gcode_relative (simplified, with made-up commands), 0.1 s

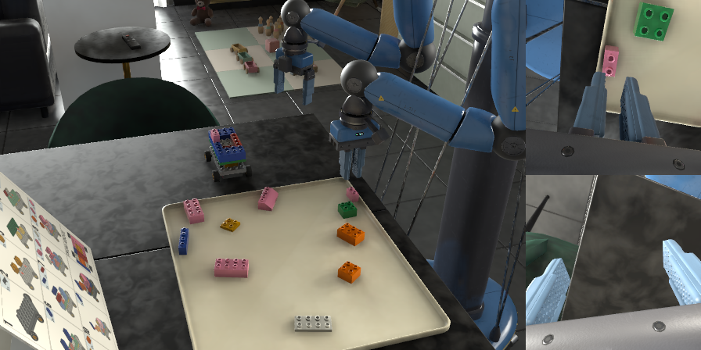R 282 -328 839, 1 -1 -100, -50 87 -1, 94. L 270 67 823, 1 -1 -100, 100 4 1, 18. Base. Camera 747 1131 1542, -21 -82 -53, -97 26 -1

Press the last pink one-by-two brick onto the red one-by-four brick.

T2 G91 G1 X-1.4 Y0.4 Z0.1
